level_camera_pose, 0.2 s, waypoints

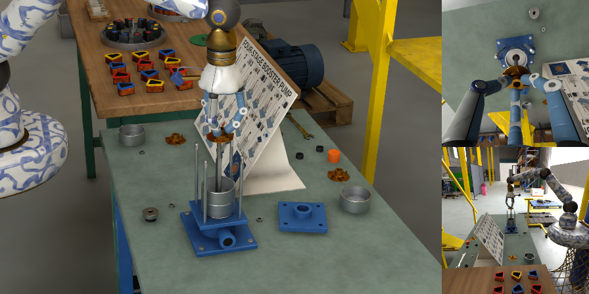R 10 688 1381, 0 100 0, 39 0 92, 17, tips 0 -15 147, 16 10 146, -14 8 146. Base. Camera 958, 1 47 88, 100 -2 0
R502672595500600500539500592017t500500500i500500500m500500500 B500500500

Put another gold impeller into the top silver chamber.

R502675595500600500539500592002t501508496i484493491m512495494
